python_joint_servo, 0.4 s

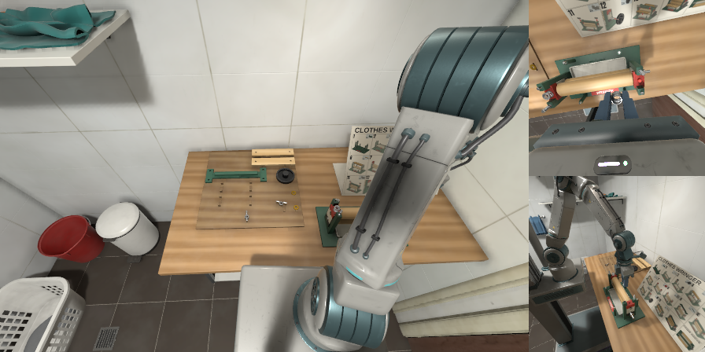R joints 11 23 -36 118 20 45 -57, 379 -283 1001, 0 1 -100, -5 -100 -1, 19. Torso joints 562. Base. Camera -1 152 1567, 62 1 -78, 2 -100 0
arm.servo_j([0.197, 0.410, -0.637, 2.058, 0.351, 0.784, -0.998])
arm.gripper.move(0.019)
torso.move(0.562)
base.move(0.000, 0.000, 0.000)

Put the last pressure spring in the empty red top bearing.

arm.servo_j([0.372, 0.539, -0.562, 1.957, 0.409, 0.755, -1.200])
arm.gripper.move(0.000)
